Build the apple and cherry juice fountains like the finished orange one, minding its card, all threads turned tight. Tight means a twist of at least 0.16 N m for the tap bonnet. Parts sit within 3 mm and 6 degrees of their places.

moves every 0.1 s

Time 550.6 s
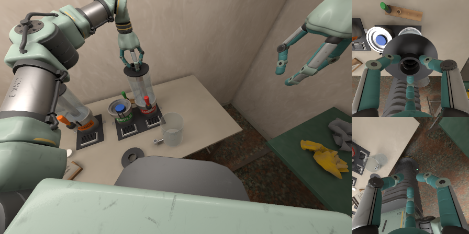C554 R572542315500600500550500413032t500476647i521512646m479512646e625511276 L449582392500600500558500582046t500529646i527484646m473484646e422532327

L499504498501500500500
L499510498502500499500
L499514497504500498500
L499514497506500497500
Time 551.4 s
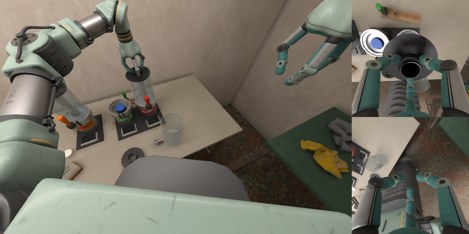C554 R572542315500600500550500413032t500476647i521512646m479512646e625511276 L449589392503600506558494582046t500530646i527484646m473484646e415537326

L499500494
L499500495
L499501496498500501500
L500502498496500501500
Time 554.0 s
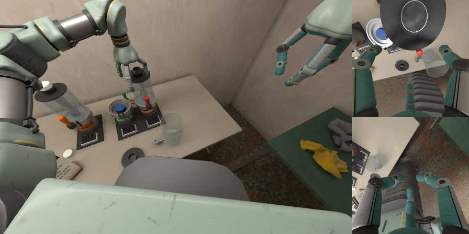C554 R572543315500600500550500413032t500476647i521512646m479512646e625511277 L450584370500600500580500560133t500574647i564463647m435462647e400536319

L523522438499539500500t500505499
L535522445499540500500t500503499
L545522453499541499500
L554521463499540499500
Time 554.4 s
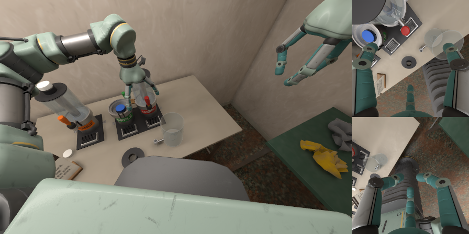C554 R573543315500600500550500413032t500476647i521512646m479512646e625511277 L461593348499600500599501513142t500582646i571459647m429459647e398539318

L559521472499540499500
L561522479500538500500
L561525482500536500500
L556532485500531499500
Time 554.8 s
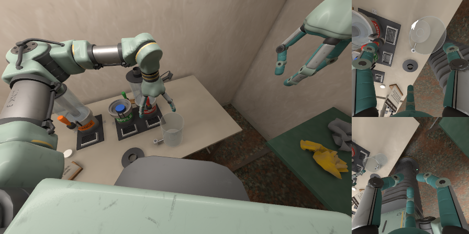C554 R572543315500600500550500413032t500476647i521512646m479512646e625511277 L479600341499600500596501472142t500582646i571459647m429459647e413542326

L548538487500527499500
L533541491500521499500
L520538494500515499500
L508526497500509499500e509521502
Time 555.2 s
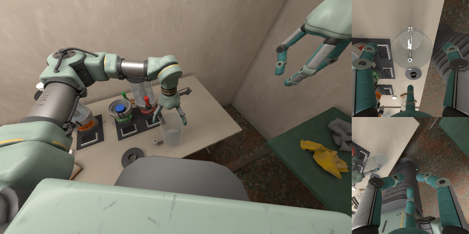C554 R572543315500600500550500413032t500476647i521512646m479512646e624511277 L495615337499600500582500443142t500582646i571459647m429459647e425549330

hold
hold
hold
hold
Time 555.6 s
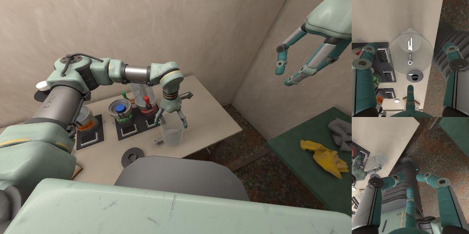C554 R572543315500600500550500413032t500476647i521512646m479512646e624511277 L496618337500600500580500440142t500582646i571459647m429459647e426552330

hold
hold
L499499499
hold
L498499500
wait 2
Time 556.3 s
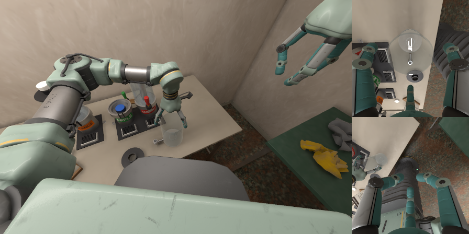C554 R572543315500600500550500413032t500476647i521512646m479512646e624511277 L495618337500600500580500440142t500582646i571459647m429459647e426552330

hold
L498514499
L498528499
L498536499
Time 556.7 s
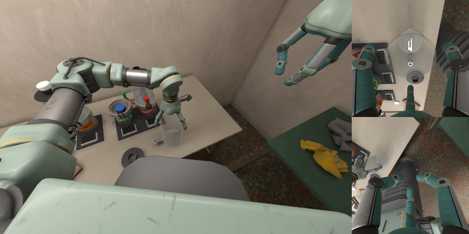C554 R572543315500600500550500413032t500476647i521512646m479512646e624511277 L495624337500600499580500440142t500582646i571459647m429459647e425555330

L498532500501499500500
L499521499
L499510499501500500500
hold
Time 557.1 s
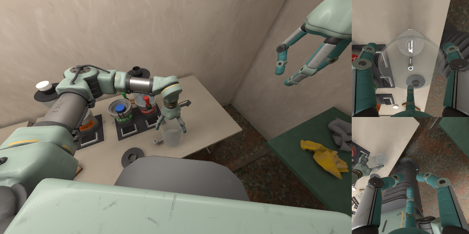C554 R572543315500600500550500413032t500476647i521512646m479512646e624511277 L495631337500600500580500440142t500582646i571459647m429459647e426560330

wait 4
Lt500494500i495502500m504502500
hold
Lt500495500i496502500
Lt500496500i496502500m503502499
Li496502500m503502500
Lt500498500i496502500m503502500
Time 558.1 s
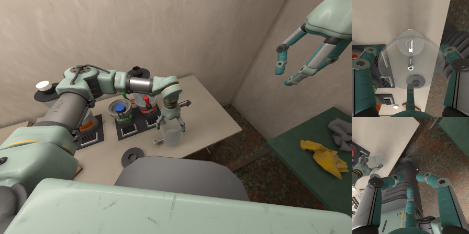C554 R572543315500600500550500413032t500476647i521512646m479512646e624511277 L495631337500600500580500440133t500574647i564463647m435463647e426560330

Lt500497500i497502500m504502500
Lt500502500i497502500
Li497502500m504502500
Lt500499500i500501500m501500500
Lt500491502i491505502m509505502
Lt500484502i482510502m518510502
Lt500480502i475514501m525514502
hold
L499494499500499500500
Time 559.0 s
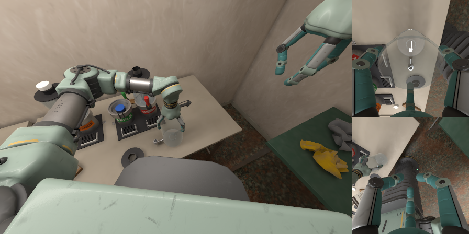C554 R572543315500600500550500413032t500476647i521512646m479512646e624511277 L495631337500600500580500440123t500571647i559466647m440465647e426561330

L498484499500498500500
L496469499500495500500
L492453498500492500500
L484442497500487500500
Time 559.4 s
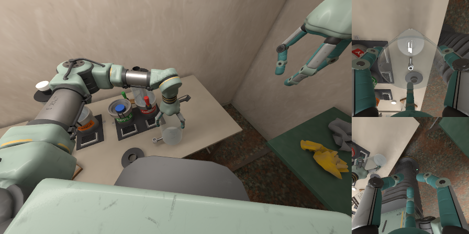C554 R572543315500600500550500413032t500476647i521512646m479512646e624511276 L494621337500600500584500445123t500571647i559465647m440465647e425556330

L473438495500483500500
L461441494500479500500e463471488
L451448493500476500500
L442457492499474500500
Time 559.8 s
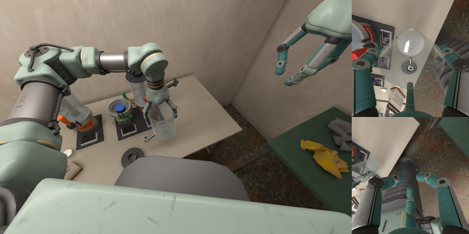C554 R572542315500600500550500413032t500476647i521512646m479512646e624511276 L481602335500600500595500468123t500571647i559465647m440465647e413545326

L437466492499472500500
L434471493499471500500
L433475497500470500500
L433475504500469501500
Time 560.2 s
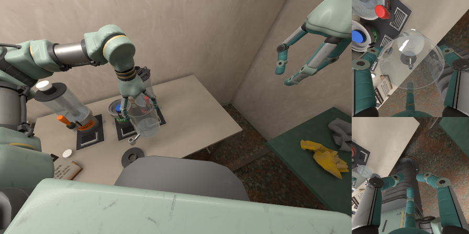C554 R572542315500600500550500413032t500476647i521512646m479512646e625511276 L459593334501600500600499502123t500571647i559465647m440465647e394540315

L434476511500468501500
L437476520500468501500
L441476528500469500500
L446476537500470500500
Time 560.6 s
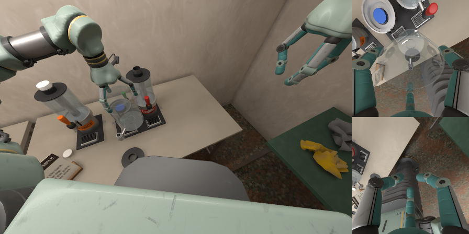C554 R573542315500600500550500413032t500476647i521512646m479512646e625511277 L438585342501600500592499538123t500571647i559465647m440465647e381537303

L451476544500471501500
L455477549500472501500
L458480552500474501500
L460487553500476501500
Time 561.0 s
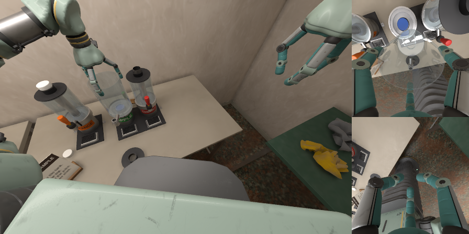C554 R573542315500600500550500413032t500476647i521512646m479512646e625511277 L422579359501600499575500566123t500571647i559465647m440465647e380534302

L462496554501479501500
L468509545501483501500
L478521532501487501500
L488524517501492501500
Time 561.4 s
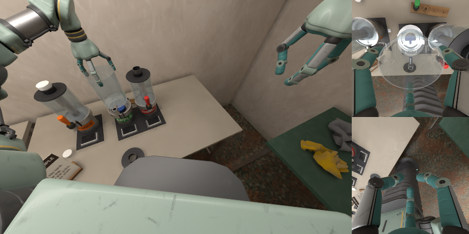C554 R573542315500600500550500413032t500476647i521512646m479512646e625511276 L411583373500600499560501580123t500571647i559465647m440465647e386534307

hold
L500505501
hold
L502498498500500500500
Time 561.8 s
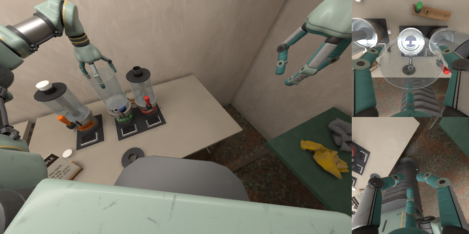C554 R573542315500600500550500413032t500476647i521512646m479512646e625511276 L410586374500600500558500581123t500571647i559465647m440465647e386536308

hold
hold
hold
hold
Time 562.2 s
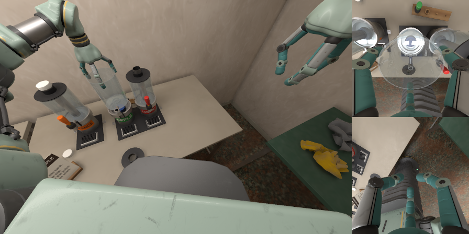C554 R573542315500600500550500413032t500476647i521512646m479512646e625511276 L410586375500600500558500581123t500571647i559465647m440465647e387536308

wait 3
L501496498
L502496497
L503496497
hold
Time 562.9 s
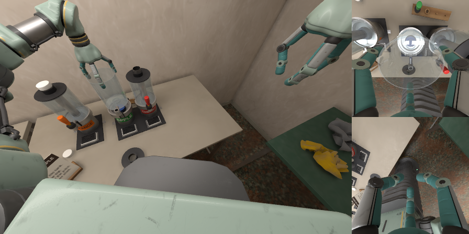C554 R573542315500600500550500413032t500476647i521512646m479512646e625511276 L411586374500600500558500581123t500571647i559465647m440465647e386536308

L502496498
hold
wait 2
L500507498
L500517497
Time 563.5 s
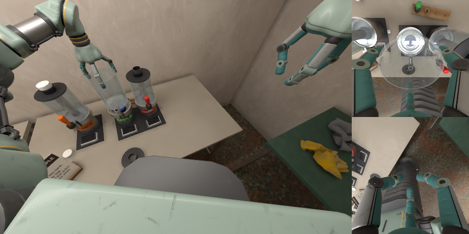C554 R573542315500600500550500413032t500476647i521512646m479512646e625511276 L411586374500600500558500581123t500571647i559465647m440465647e386536308

L500523497
L501520498
L501512498
hold
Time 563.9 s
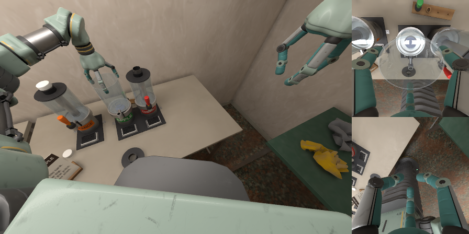C554 R573542315500600500550500413032t500476647i521512646m479512646e625511276 L411594374500600500558500581123t500571647i559465647m440465647e386541308

hold
hold
hold
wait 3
L501499498
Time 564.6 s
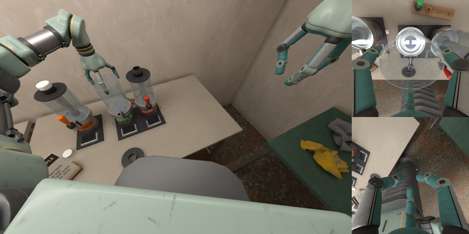C554 R573542315500600500550500413032t500476647i521512646m479512646e625511276 L411595374500600500558500581123t500571647i559465647m440465647e385541308

L501504498
L501509498
hold
L500503498
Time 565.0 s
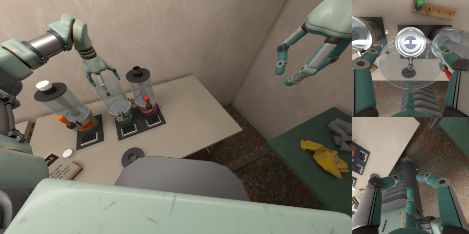C554 R573542315500600500550500413032t500476647i521512646m479512646e625511276 L411598374500600500558500581123t500571647i559465647m440465647e385543308

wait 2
L501499498t500487502i482511502m518510502
Lt500496501i494504501m506503501
L501498499t500501500i501500500m499500500
L500496499t500502500i502499500m498499500
L500491499t500503500i502498500m497499500
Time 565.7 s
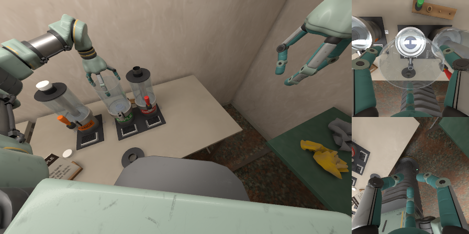C554 R573542315500600500550500413032t500476647i521512646m479512646e625511277 L411598374500600500558500581129t500574647i561464647m438463647e385543308

L500486498t500504500i503498500m497498500
L501480498t500506500i507496500m493497500
L501477498m495497500
L501481499i504498500m497499500
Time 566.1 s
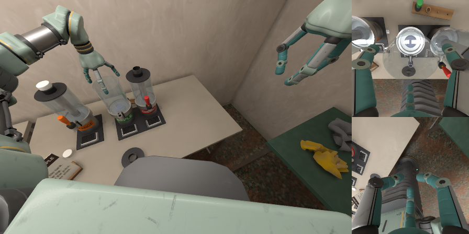C554 R573542315500600500550500413032t500476647i521512646m479512646e625511277 L411591374500600500558500581142t500580647i568460647m431460647e385540308

Li502500500m499500500
hold
hold
hold
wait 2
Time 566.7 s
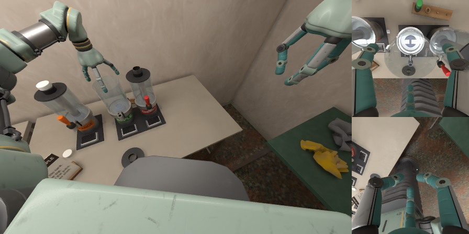C554 R573542315500600500550500413032t500476647i521512646m479512646e625511277 L411590374500600500558500581142t500580647i569460647m431460647e386538308

L497486491t500491500i493504500m507504500
L493474483500499500500t500488500i490506500m510506500
L484470466t500489500i491505500m509505500
L477477452500498500500t500493499i491505499m509505499
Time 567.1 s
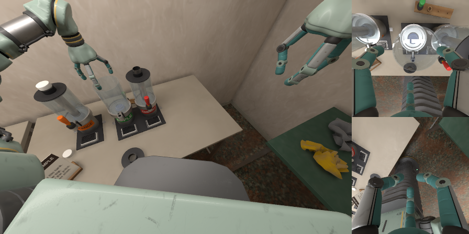C554 R572542315500600500550500413032t500476647i521512646m479512646e625511276 L407583367500600500558500582121t500568647i559466647m441466647e382535304

L472488440500497500500t500495500i491505500m509505500
L470496437499497500500t500495500i490505500m510506500
L469502436499497500500t500494500i490506500m510506500
L470506437499497500500t500493500i490506500m510506500
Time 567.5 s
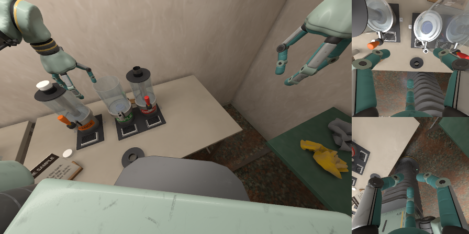C554 R573542315500600500550500413032t500476647i521512646m479512646e625511277 L399582350500600500555500583101t500562647i549472647m451472647e369537287

L470509437499496500500t500492500i490506500m510506500
L469510438499496500500t500492500i490506500m510506500
L465511440500496500500t500492500i491505500m509505500
L463511441500496500500t500492500i496503500m505503500
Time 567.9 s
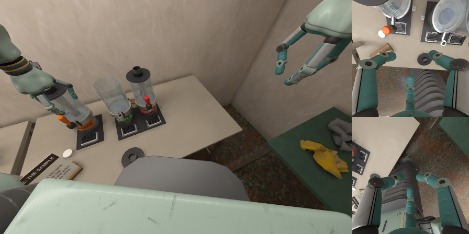C554 R573542315500600500550500413032t500476647i521512646m479512646e625511277 L386586326500600500551500586074t500551647i536479647m464479647e360543266

L459512444500495500500t500490500i497502500m503502500
L457512446499495500500t500499500
L453512449499495500500t500495499i490506498m510505498
L451511452499495500500t500496500i499500500m501500500
